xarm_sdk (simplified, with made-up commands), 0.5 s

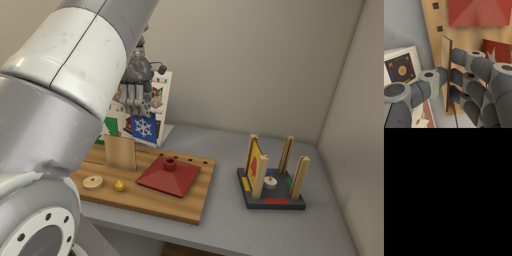R 541 417 183, -2 -15 -99, -96 -29 7, 0, tips 0 -11 176, 30 10 178, 0 9 178, -30 9 178. Camera 61 -220 537, 67 58 -46, 67 -74 5
arm.set_servo_cartesian([540.9, 416.8, 183.1, 176.2, -7.7, -72.8])
arm.set_gripper_position(0)
arm.move_thumb(0.0, -11.3, 175.7)
arm.move_index(30.3, 9.8, 177.7)
arm.move_middle(0.0, 9.1, 178.2)
arm.move_ring(-30.3, 8.6, 178.1)

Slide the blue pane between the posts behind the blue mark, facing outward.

arm.set_servo_cartesian([571.6, 367.3, 206.0, 178.9, -6.2, -94.2])
arm.set_gripper_position(1)
arm.move_thumb(0.0, 12.5, 163.3)
arm.move_index(30.3, -1.5, 173.0)
arm.move_middle(0.0, -4.7, 172.4)
arm.move_ring(-30.3, -3.7, 172.6)
